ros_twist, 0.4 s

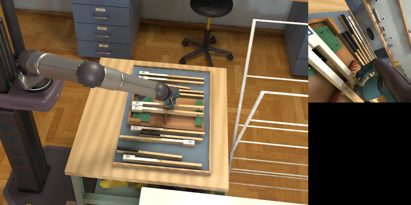R 648 120 67, 36 2 -93, -3 100 1, 7, tips 15 35 124, 24 57 125, 6 57 125, -10 43 56, -22 41 51. Base. Camera 685 -1218 1456, -6 69 -72, 99 11 2

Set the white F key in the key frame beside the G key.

twist: {linear: {x: 0.000, y: -0.001, z: -0.009}, angular: {x: 0.00, y: 0.00, z: 0.00}}
gripper: {position: 0.000}
thumb: {thumb_x: 0.000, thumb_y: 0.000, thumb_z: 0.000}
index: {index_x: 0.000, index_y: 0.000, index_z: 0.000}
middle: {middle_x: 0.000, middle_y: 0.000, middle_z: 0.000}
ring: {ring_x: 0.000, ring_y: 0.000, ring_z: 0.000}
little: {little_x: 0.000, little_y: 0.000, little_z: 0.000}
cmd_vel: {linear: {x: 0.000, y: 0.000}, angular: {z: 0.000}}
